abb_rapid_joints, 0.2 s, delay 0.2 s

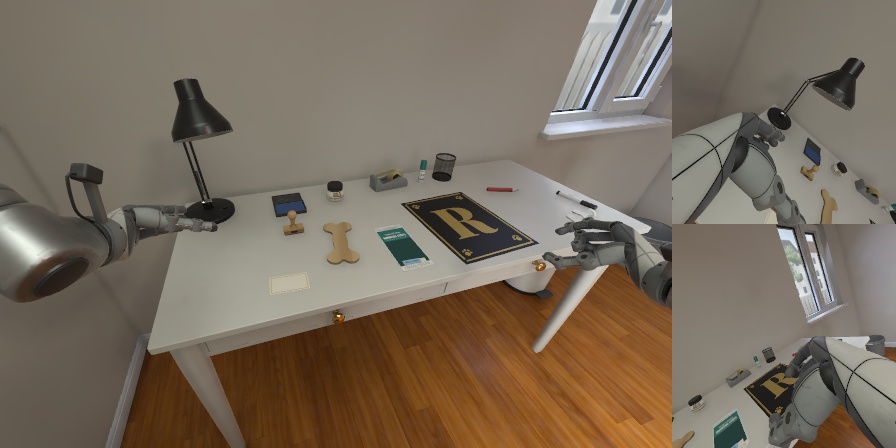R joints -30 45 56 127 -117 51 -115, 418 -542 210, 79 35 -49, 51 -84 22, 36, tips 13 14 129, 16 85 126, 7 47 80, -11 43 71. L joints 49 51 -20 125 -137 79 -54, 620 97 259, 45 -80 -40, -79 -56 24, 104, tips 9 10 133, 25 -112 135, 6 -113 135, -11 -113 131. Torso joints 584. Camera 137 -27 541, 79 -24 -57, -29 -96 0
T_ROB_R: MoveAbsJ [-29.5,45.0,56.3,127.3,-116.6,51.0,-115.4], vmax, fine, tool0;
T_ROB_R: g_MoveTo 36.1;
T_ROB_R: Set_thumb [13.0,13.6,128.9];
T_ROB_R: Set_index [16.4,84.8,126.3];
T_ROB_R: Set_middle [6.7,47.0,80.2];
T_ROB_R: Set_ring [-10.8,43.3,71.5];
T_ROB_L: MoveAbsJ [48.6,50.5,-20.2,124.7,-136.6,79.3,-53.9], vmax, fine, tool0;
T_ROB_L: g_MoveTo 103.7;
T_ROB_L: Set_thumb [8.8,9.9,133.1];
T_ROB_L: Set_index [24.9,-112.5,134.8];
T_ROB_L: Set_middle [6.5,-112.5,135.3];
T_ROB_L: Set_ring [-11.4,-113.2,131.3];
Set_torso [584.2];

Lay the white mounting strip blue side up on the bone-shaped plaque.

T_ROB_R: MoveAbsJ [-19.0,50.3,41.9,126.0,-130.6,47.2,-120.7], vmax, fine, tool0;
T_ROB_R: g_MoveTo 16.9;
T_ROB_R: Set_thumb [15.2,26.2,121.9];
T_ROB_R: Set_index [17.8,71.4,123.6];
T_ROB_R: Set_middle [6.5,46.7,80.4];
T_ROB_R: Set_ring [-11.0,43.4,71.3];
T_ROB_L: MoveAbsJ [48.5,50.6,-20.2,124.8,-136.6,79.3,-53.9], vmax, fine, tool0;
